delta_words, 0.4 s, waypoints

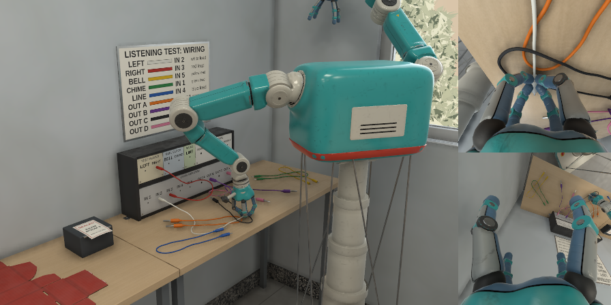R 403 -3 1953, -13 98 12, -91 -7 -40, 126, tips 0 -73 123, 72 0 123, 0 72 123, -72 0 123. L 58 709 1545, 13 98 12, -99 13 4, 9, tips 0 10 121, 10 0 121, 0 -12 122, -12 0 122. Base. Camera 1485, 0 29 96, 100 1 0

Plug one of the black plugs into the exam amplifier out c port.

R near 1 tipaway 0m500500500 L left 7 up 3 near 2 ccw 5 close 9t500485491i477499484m498527480r528499478 B499500501
